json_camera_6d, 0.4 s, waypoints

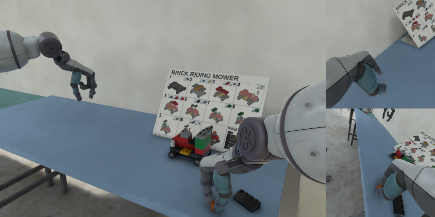R 130 235 625, 1 95 32, -39 -29 87, 0, tips 21 45 153, 24 75 154, 9 54 84. L -341 -56 1087, 0 95 31, -64 24 -73, 20, tips 21 -30 153, 23 -86 155, 9 -54 93. Base. Camera 447, -1 -95 -31
{"right": {"position": [0.130, 0.235, 0.625], "rotation": [-0.920, 0.134, -0.368, -0.392, -0.288, 0.874], "gripper": 0.000, "thumb": [0.021, 0.045, 0.153], "index": [0.024, 0.075, 0.154], "middle": [0.009, 0.054, 0.084]}, "left": {"position": [-0.341, -0.056, 1.087], "rotation": [0.771, 0.198, -0.606, -0.637, 0.243, -0.731], "gripper": 0.020, "thumb": [0.021, -0.030, 0.153], "index": [0.023, -0.086, 0.155], "middle": [0.009, -0.054, 0.093]}, "base": [0.000, 0.000, 0.000]}

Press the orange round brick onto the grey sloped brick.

{"right": {"position": [0.127, 0.170, 0.620], "rotation": [-0.923, 0.133, -0.360, -0.384, -0.288, 0.878], "gripper": 0.000, "thumb": [0.022, 0.058, 0.148], "index": [0.026, 0.062, 0.150], "middle": [0.009, 0.054, 0.079]}, "left": {"position": [-0.341, -0.056, 1.087], "rotation": [0.775, 0.201, -0.599, -0.632, 0.243, -0.736], "gripper": 0.020, "thumb": [0.021, -0.030, 0.153], "index": [0.023, -0.086, 0.155], "middle": [0.008, -0.054, 0.093]}, "base": [0.000, 0.000, 0.000]}
